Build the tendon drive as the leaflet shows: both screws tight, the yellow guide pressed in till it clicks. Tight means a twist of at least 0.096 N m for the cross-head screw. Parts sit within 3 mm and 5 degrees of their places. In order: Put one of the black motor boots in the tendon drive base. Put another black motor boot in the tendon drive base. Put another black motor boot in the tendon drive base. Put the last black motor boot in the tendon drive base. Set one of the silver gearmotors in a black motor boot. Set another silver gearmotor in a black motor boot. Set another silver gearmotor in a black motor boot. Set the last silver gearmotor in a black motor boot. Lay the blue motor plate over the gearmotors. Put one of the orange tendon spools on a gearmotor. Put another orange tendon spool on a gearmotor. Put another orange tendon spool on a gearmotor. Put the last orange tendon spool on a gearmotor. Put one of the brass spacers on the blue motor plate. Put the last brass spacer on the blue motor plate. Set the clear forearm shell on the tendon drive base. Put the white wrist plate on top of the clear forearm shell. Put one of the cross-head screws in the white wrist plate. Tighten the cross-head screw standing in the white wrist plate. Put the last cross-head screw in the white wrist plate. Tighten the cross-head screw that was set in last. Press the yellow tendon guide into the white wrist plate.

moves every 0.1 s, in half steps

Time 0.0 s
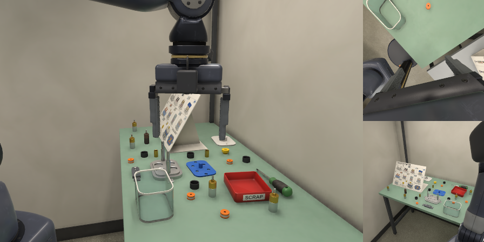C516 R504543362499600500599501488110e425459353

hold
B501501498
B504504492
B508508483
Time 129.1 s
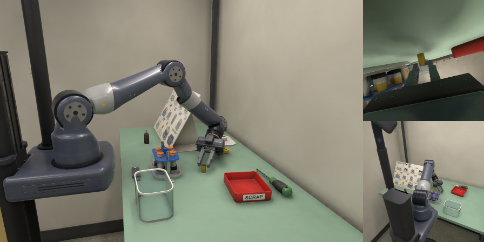C516 R522608475466545418592500462026e490524494

R498474501522510490500
R499490502531512485500
R499494502533514485500
R499494502533514483512
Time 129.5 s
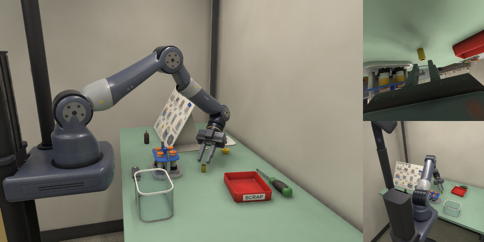C516 R522606476464565433588500453026e488511488

R499494502533514483500
R498494501532514481500
R498494501532514479500
R498492501530512480500
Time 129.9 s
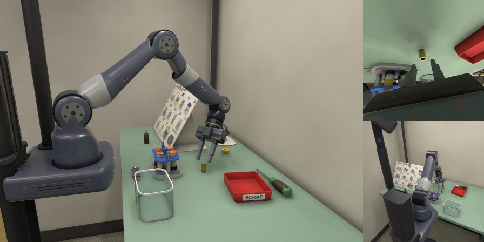C516 R521605476470583454583499444038e484499480

R500492500530512480500
R499492498530514480500
R499492498529514478500
R502492499529514476500
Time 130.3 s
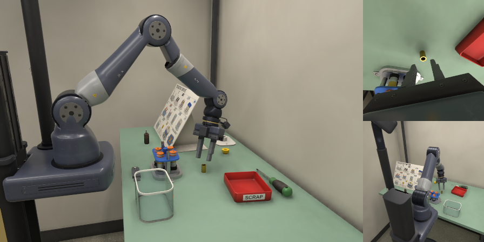C516 R522604477481595476577499436038e479488472

R502490499529514476500
R501490498527512476500
R501490498523512477500
R502492499518508483500
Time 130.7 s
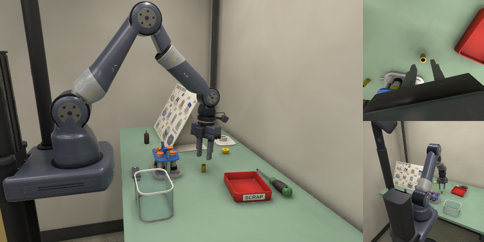C516 R522602477496600495570499429038e472480466

R500494500513506488500
R499496498
hold
hold
hold
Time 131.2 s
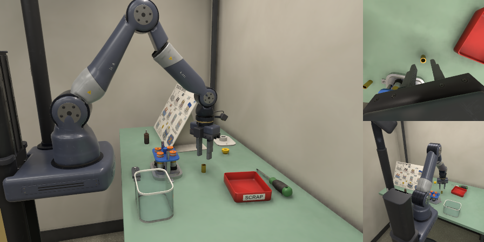C516 R522602476500600499569500428038e471478464

hold
R496520499502500499500
R496540499
R498546499
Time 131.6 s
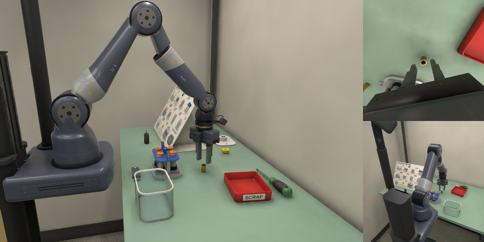C516 R522608476500600500569500428038e473480464

R498540501
R498532499
R498526499500500500500
R498514499
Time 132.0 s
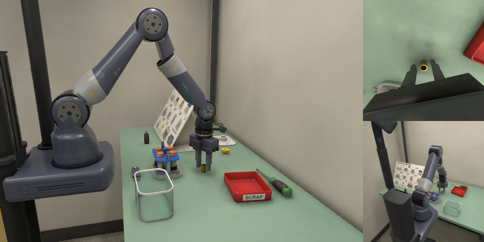C516 R522615476499600500569500428038e477484465

R500504500
hold
R498498499500500500462
R498498499
hold
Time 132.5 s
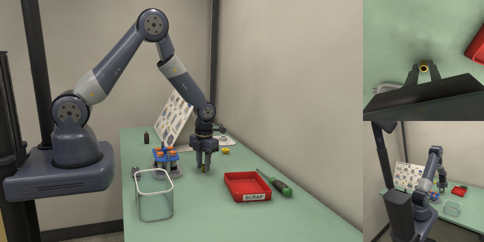C516 R522615477499600500569500428024e478485465

hold
hold
hold
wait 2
R498474499
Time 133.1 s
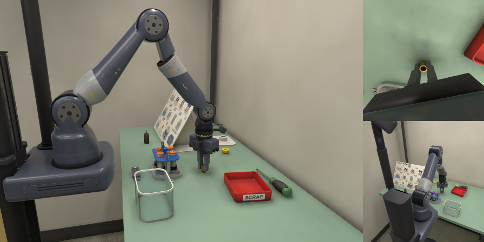C516 R522615477499600500569500428017e478485465

R493448498
R475432490
R454430483
R438434477
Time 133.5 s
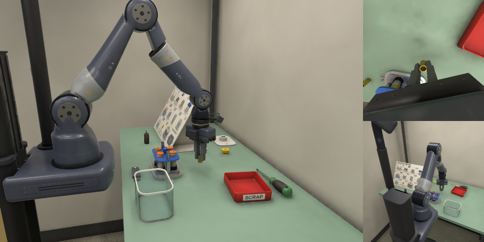C516 R517602475500600500569500428017e468475463

R427444474
R422448473
R422448473
R424450473
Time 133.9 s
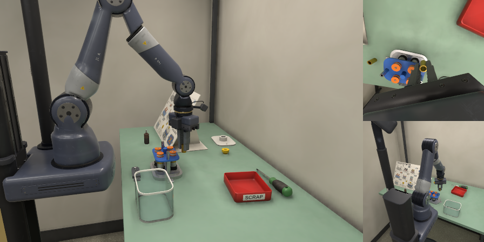C516 R501590469500600500569500428017e450465457

R431456475
R447466481
R465476487
R481488493
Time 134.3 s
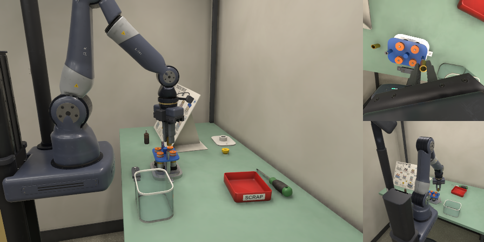C516 R489582465500600500569500428017e435460454

R493496498
hold
R502500499500498500500
hold
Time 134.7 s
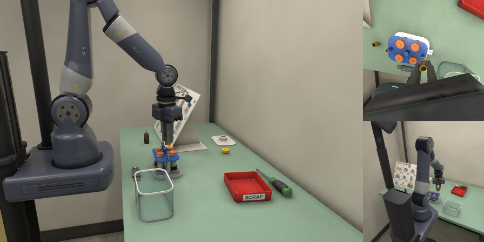C516 R488582465499600500570500428017e434459454

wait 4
R500500500
hold
hold
R500518500
R500534500
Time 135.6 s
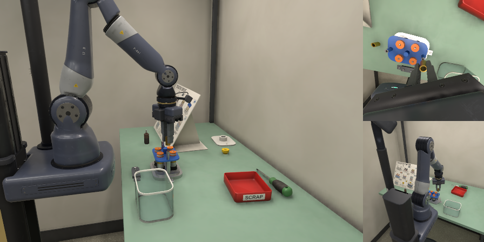C516 R488583465500600500570500428017e436460454

R500534500
R500526500
R498522501
R498522501
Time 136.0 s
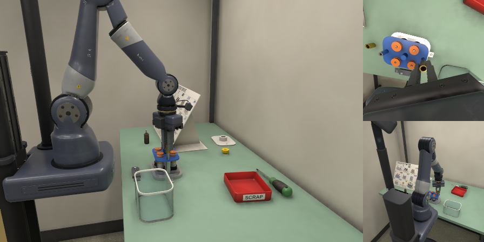C516 R488590465499600500570500428017e442462455

R499526498
R499528498
R500524500
R500516500
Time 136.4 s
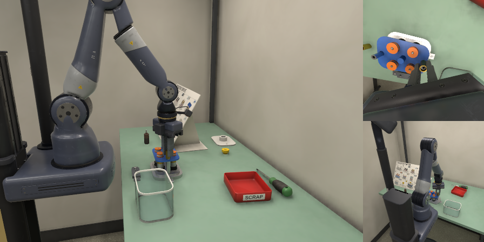C516 R488596465499600500570500428017e448464456

R499508498
R499504498
hold
hold
R499504498500500500510
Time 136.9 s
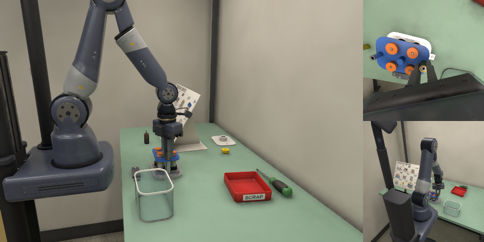C516 R488596465500600500570500428017e448464457

R499504498500500500507
hold
hold
R498482501500502500500
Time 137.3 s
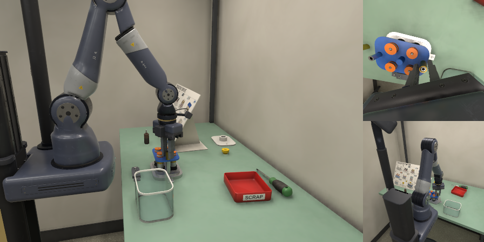C516 R488597465499600500570500428024e449464457

R499452502500504500500
R493436520500510500500
R481442553500518500500
R472462582500522500514
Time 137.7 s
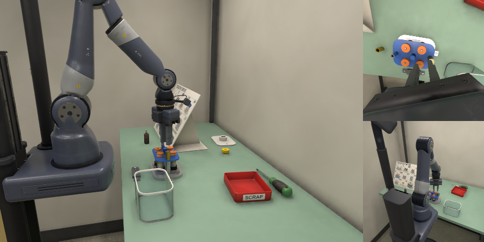C516 R486585473500600500562500422024e437460456

R468482598500524500500
R466496604502522501500
R464500607502522501500
R464508605502524501500
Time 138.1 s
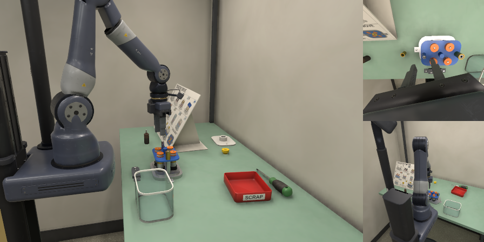C516 R479584495500600499548499412038e434460463

R465520602502526499500
R470542589502526501500
R477570568502528501500
R485578543502524499500
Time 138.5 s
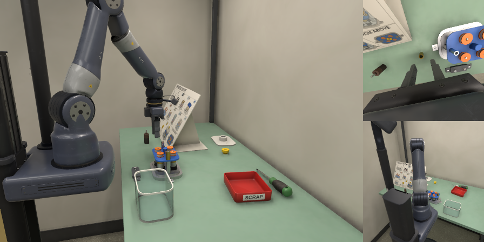C516 R473595512500600499530499405038e440465476

R491566521502518499500
R497542505502510499500
R499518498
hold
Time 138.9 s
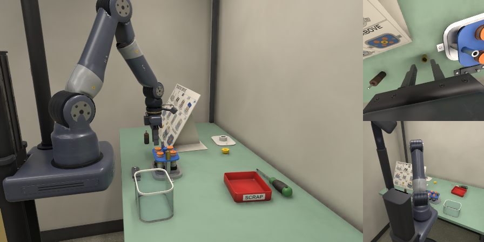C516 R472602514500600500524500403038e445469484

R499500498
hold
R499510498501500502500
R500528494
R502542493
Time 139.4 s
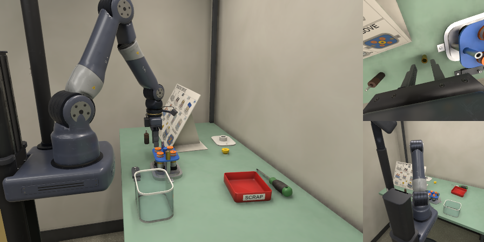C516 R472605514500600500524500403038e447471485

R501542496
R499536498500500500500
R499530498
R499522498
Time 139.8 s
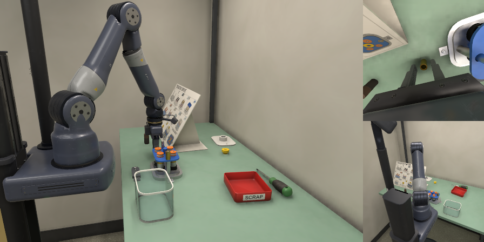C516 R473613513499600500524500403038e452476490

hold
hold
R499498498500500500462
hold
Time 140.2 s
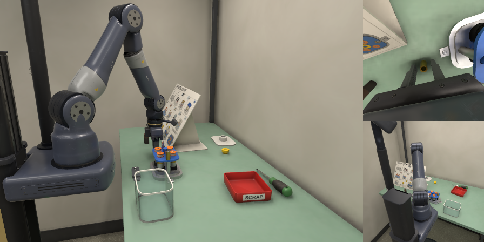C516 R473615513499600500524500403036e453477491

hold
hold
hold
hold
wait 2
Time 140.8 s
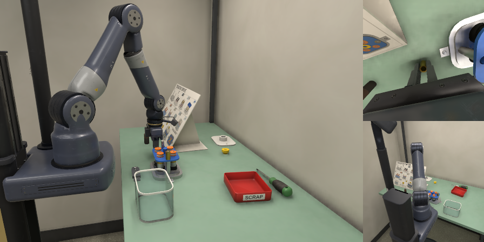C516 R473615513499600500524500403017e453477491

R499472496
R500444494
R506424484
R511414472
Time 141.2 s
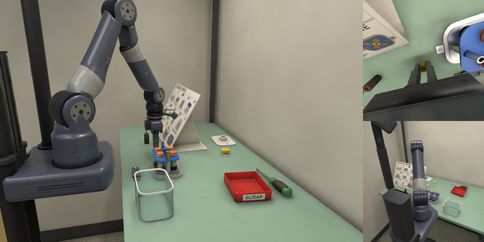C516 R473605512499600500524500403017e447470484

R517416456
R524424442
R528438435
R530446434
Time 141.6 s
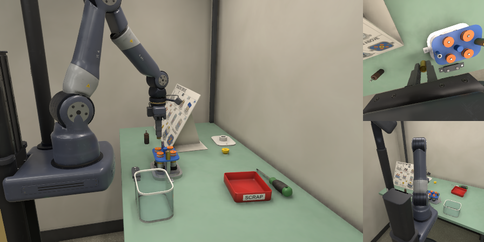C516 R478588501499600500524500403017e438462469

R523458446
R517472462
R509488481
R502496493500498500500
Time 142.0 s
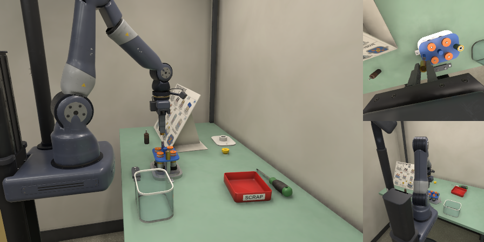C516 R482582493499600500524500403017e435460462

hold
hold
R501518498
R501536498
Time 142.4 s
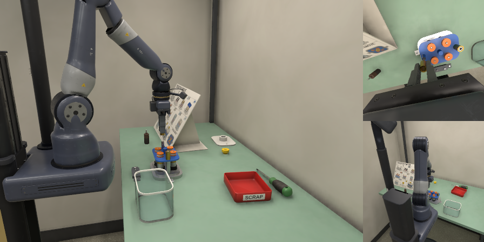C516 R482583493499600500525500403017e436461463

R501536498
R499526498
R498522499
R499522498
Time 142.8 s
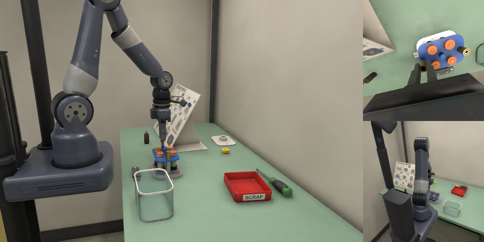C516 R482590492499600500524500403017e441463466

R499526498
R500528500
R500524500
R499518498
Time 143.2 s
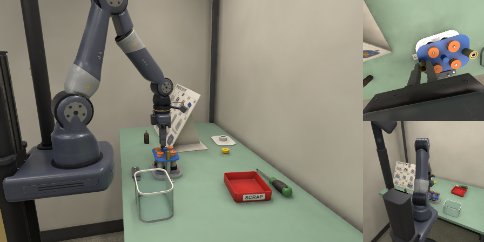C516 R482596492499600500524500403017e445465469

R499510498
hold
hold
R499504498500500500510
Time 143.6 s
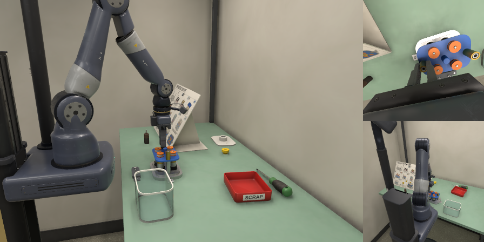C516 R482596492499600500524500403017e446465469

R499504498500500500507
hold
hold
R498486499500504500500
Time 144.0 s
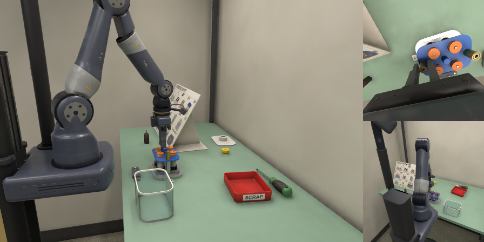C516 R482597492499600500524500403024e446465470

R498462499500510500500
R491454498500532500500
R476472494500562500500
R469492492500570500540
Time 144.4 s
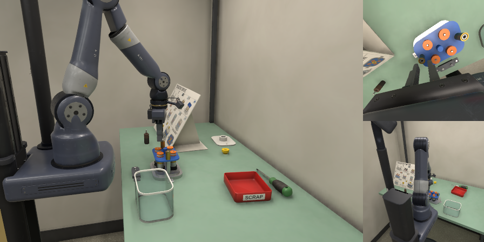C516 R478590492499600500492500400024e439462466

R471502493502556499540
R482504496502534499540
R491502496500514500540
R498500499500502500540
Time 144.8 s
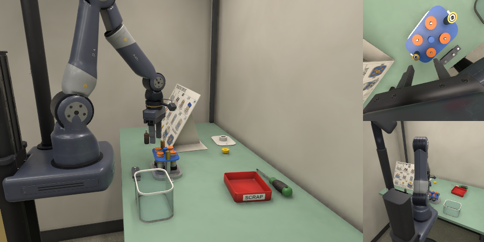C516 R475590491500600500471500404058e437461465

R499500498501500502540
R499500498501500502540
R499500498500500500539
hold
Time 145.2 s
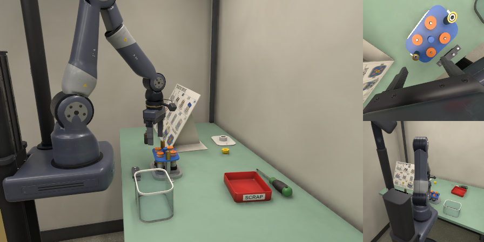C516 R475591491499600500471500404094e437461465

hold
hold
hold
R499494498
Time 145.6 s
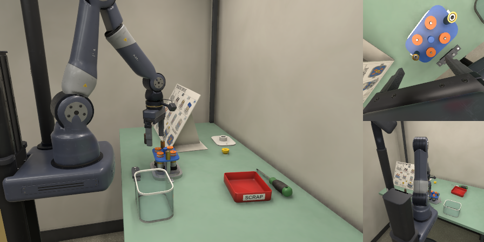C516 R475590491499600500471500404110e437461465

R500482500e500482500
R502466499e502466501
R501456498e500456500
R499456498e499458498
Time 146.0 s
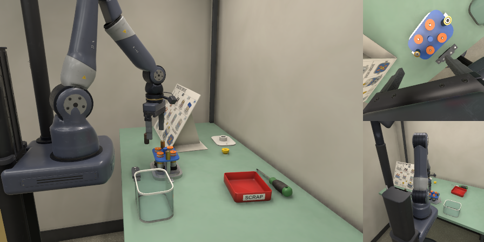C516 R475583491499600500471500404110e437455464

R498464499e505462503
R499480498e505476505
hold
hold
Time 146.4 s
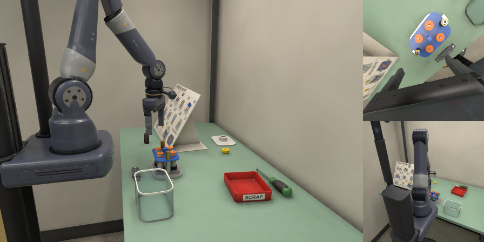C516 R475579491499600500471500404110e437450465

hold
hold
R502502468500512500500
R503506435500526500500
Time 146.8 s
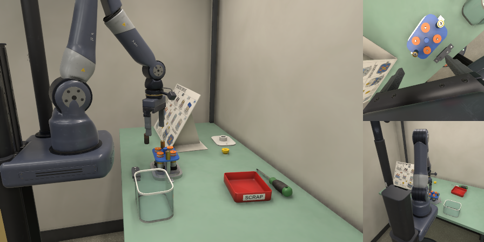C516 R476580486499600500465500406110e437450464

R506508407500536500500
R507510395500540500500
R507512388499542498500
R507512386498544499500
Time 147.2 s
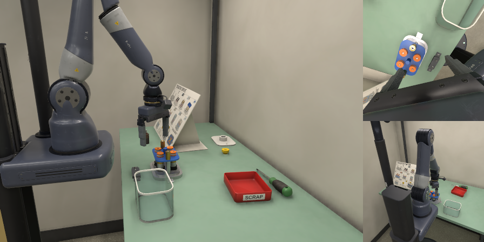C516 R477582464500600501439501421110e438449456

R505510389498544501500
R505512389498544501500
R507512388498544499500
R507512386498544499500
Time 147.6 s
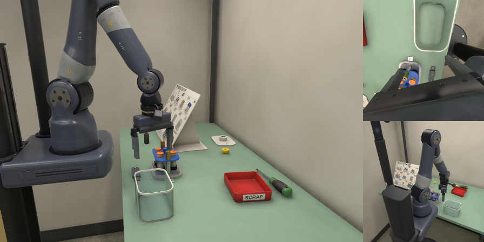C516 R478585441500600501416501446110e441450447

R505510389498542501500
R506510397498540501500
R504508416498534501500
R505506441498524501500
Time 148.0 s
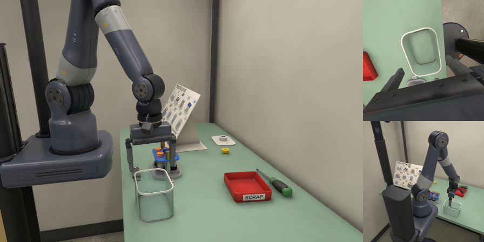C516 R479587421500600501405500470110e445452436

R502504470
R501500489498504499500
hold
R500500500498500501500
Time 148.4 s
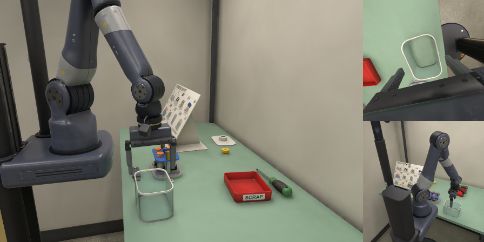C516 R480587419500600500404500473110e446452434

R500500500
hold
R498502501
R499522502
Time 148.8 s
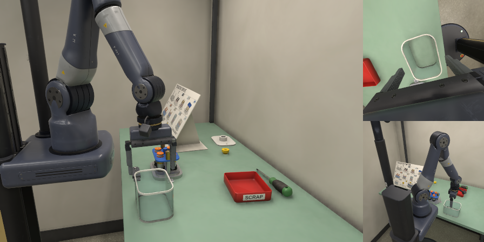C516 R480588419500600500404500473110e446453434

R499544504501498502500
R501552504
R501548502
R500540500
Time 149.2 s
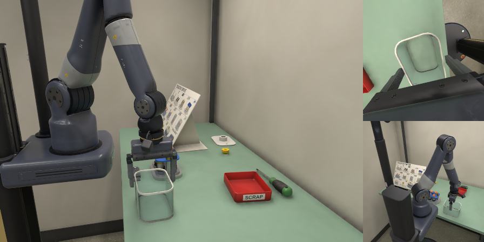C516 R480597419499600500404499472110e456458430

R500534500
R500520500
hold
hold
R498498501500500500460
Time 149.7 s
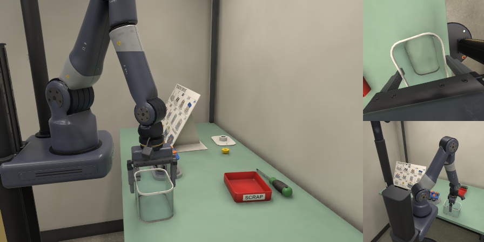C516 R480602419499600500404499472110e461461428

R498500501500500500460
R500500500500500500460
R500500500500500500460
R500500500500500500490
R498500501500500500490
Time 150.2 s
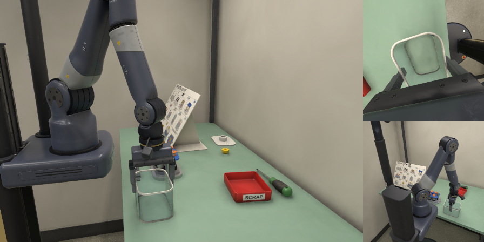C516 R480602420499600500404499472099e461461428

R498500501500500500490
hold
hold
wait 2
R500470500
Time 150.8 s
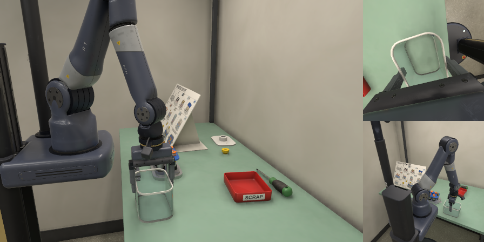C516 R479601420499600500404499472099e461461428

R500436500
R499408504
R499398513500502500500
R502400532
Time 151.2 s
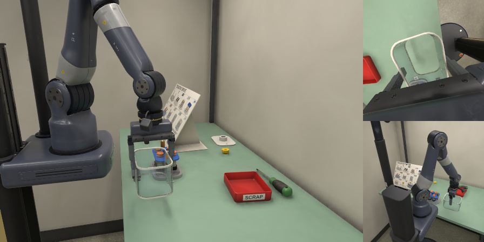C516 R480582422499600500404499473099e443451437

R506414554
R507438581502502499500
R510464599502502499500
R510484607
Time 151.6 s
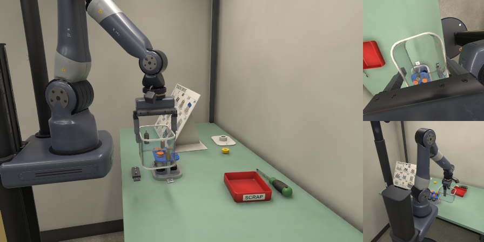C516 R482570439499600499403499474099e429447447

R511498611
R509506611502502499500
R511506611
R511506609
